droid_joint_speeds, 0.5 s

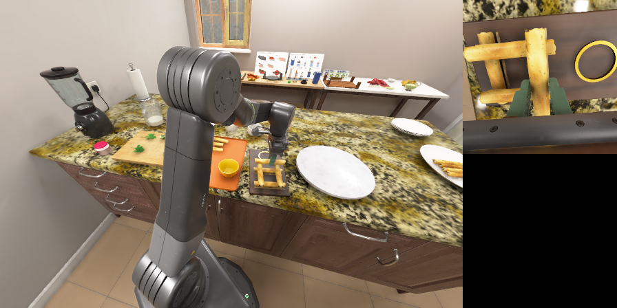R joints 74 34 77 0 69 -118, 139 -518 161, 0 0 -100, 69 -72 0, 25. Torso joints 435. Base. Head -42 42. Camera -108 -58 643, 55 -50 -67, -67 -74 0

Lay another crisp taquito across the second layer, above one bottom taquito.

[0.00, 0.04, 0.05, 0.00, -0.09, 0.00, 0.78, 0.000, 0.000, 0.000, 0.000, 0.00, 0.00]
